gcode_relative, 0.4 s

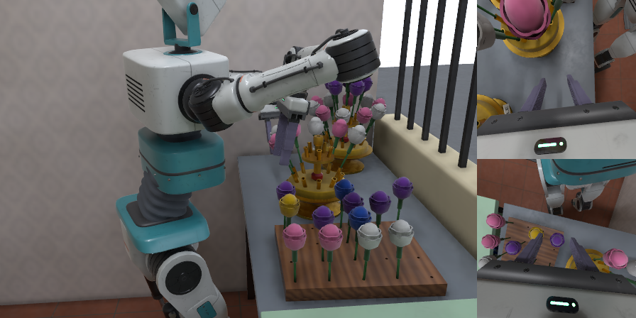R 271 -159 271, -20 3 -98, 32 95 -3, 70. L 479 179 141, -11 -40 -91, -96 27 -1, 54. Base. Camera -320 -1118 704, 41 84 -36, 89 -45 -3

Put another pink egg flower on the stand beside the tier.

T1 G91 G1 X-36.2 Y-79.4 Z-20.4 A4.2 B5.9 C-14.8 S69.9
